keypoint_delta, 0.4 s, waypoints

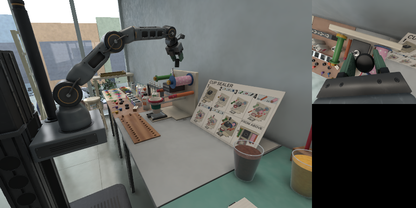R 145 35 1037, 34 81 48, 78 4 -63, 46. Base. Camera 452, -2 32 95, 100 7 0

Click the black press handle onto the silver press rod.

R470491549513493502503487518 B500500500
